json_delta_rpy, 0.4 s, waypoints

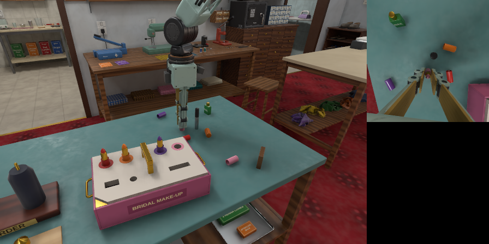R 896 391 43, 0 0 -100, -97 26 0, 20. Camera 228 739 478, 76 -41 -50, -47 -88 0

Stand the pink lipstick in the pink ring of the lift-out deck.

{"arm": {"position": {"x": -28.3, "y": 16.9, "z": 49.3}, "rotation": {"roll": -0.1, "pitch": 0.3, "yaw": -1.0}, "grip": 0.07}}
